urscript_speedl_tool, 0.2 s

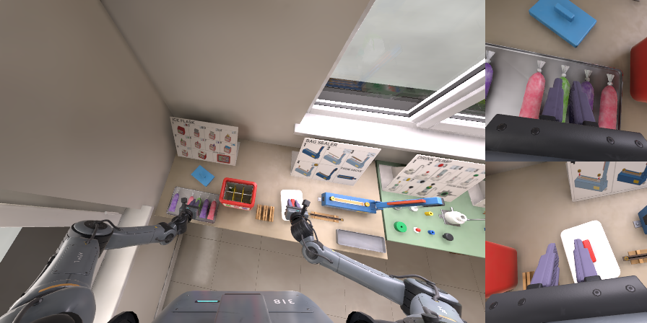R 260 867 106, 11 77 63, 99 0 -17, 26. L -280 996 125, 11 79 61, 98 0 -17, 14. Base. Head 0 69. Camera 1074, 0 93 36, 100 0 0

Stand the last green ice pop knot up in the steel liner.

speedl(in_tool([0.000, 0.000, 0.000, 0.00, 0.00, 0.00]), a=5) # right
rq_move(185) # right
speedl(in_tool([0.019, -0.006, 0.120, 0.00, 0.00, 0.00]), a=5) # left
rq_move(183) # left
set_base([0.000, 0.000, 0.00])
set_head([0.00, 0.00])
